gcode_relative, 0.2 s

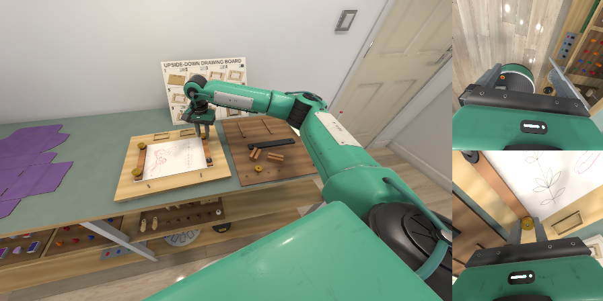R 644 -141 54, 0 0 -100, 57 82 0, 27. L 200 603 44, 0 -1 -100, 98 -19 0, 110. Base. Head -23 46. Camera 127 -30 486, 64 -28 -72, -39 -92 0

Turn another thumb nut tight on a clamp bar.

T1 G91 G1 X0.6 Y-0.2 Z0.0 A0.0 B0.0 C0.0 S38.9
